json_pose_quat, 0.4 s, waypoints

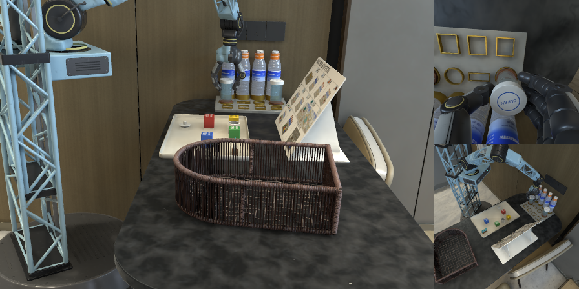R 762 68 93, -3 2 -100, -84 54 4, 50, tips 0 -36 176, 30 30 177, 0 37 178, -30 30 178. Base. Camera -353 -1631 523, 50 80 -33, 85 -53 2
{"arm": {"position": [0.762, 0.068, 0.093], "rotation": [0.010, 0.478, -0.878, -0.015], "gripper": 0.050, "thumb": [0.000, -0.036, 0.176], "index": [0.030, 0.030, 0.177], "middle": [0.000, 0.037, 0.178], "ring": [-0.030, 0.030, 0.178]}, "base": [0.000, 0.000, 0.000]}

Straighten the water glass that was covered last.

{"arm": {"position": [0.761, 0.067, 0.094], "gripper": 0.070, "thumb": [0.000, -0.047, 0.176], "index": [0.030, 0.044, 0.179], "middle": [0.000, 0.047, 0.179], "ring": [-0.030, 0.044, 0.179]}}
